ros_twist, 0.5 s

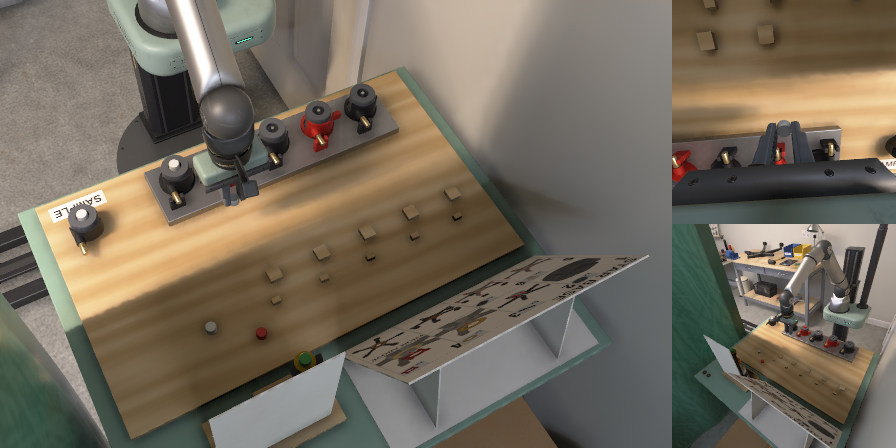R 577 -109 906, 0 0 -100, -1 -100 0, 17. Camera 1214 -358 1988, -41 30 -86, 49 87 7

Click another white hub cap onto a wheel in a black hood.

twist: {linear: {x: -0.156, y: 0.173, z: -0.002}, angular: {x: 0.00, y: 0.00, z: 0.00}}
gripper: {position: 0.007}
